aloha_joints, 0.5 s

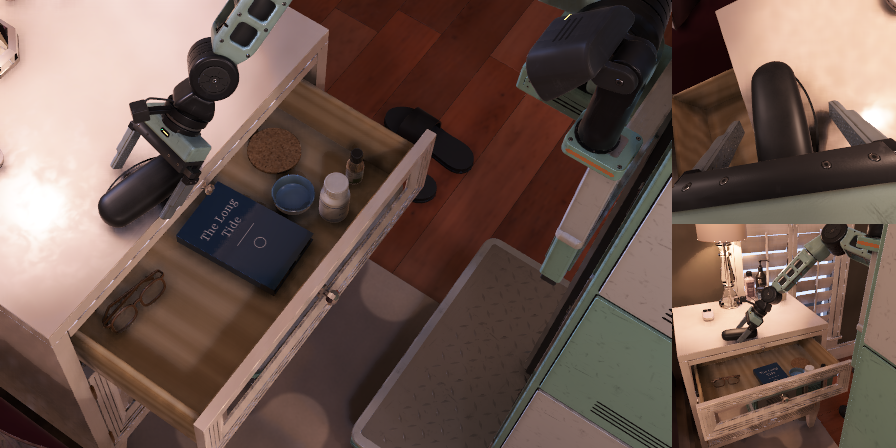R joints -12 73 38 85 -18 4 137, 714 336 808, 14 65 -74, 98 -21 0, 110. Torso joints 695. Camera 57 910 2216, 23 -43 -87, -82 -56 6
[-0.201, 1.271, 0.662, 1.479, -0.320, 0.063, 2.392, 1.00, 0.695]

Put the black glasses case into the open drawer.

[-0.197, 1.272, 0.665, 1.483, -0.321, 0.060, 2.389, 0.56, 0.695]
